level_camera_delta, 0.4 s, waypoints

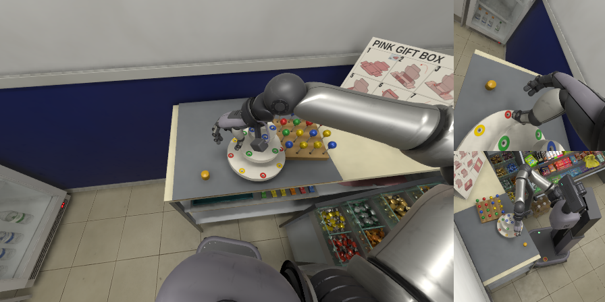R 3 353 261, -3 100 -6, -87 0 48, 40, tips 13 13 104, 20 66 106, 6 66 105, -8 33 54. Base. Head 9 56. Camera 513, 0 83 55, 100 0 0

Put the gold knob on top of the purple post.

R423607468507503496501t500499500i500500500m499501500r500500500 B500500500
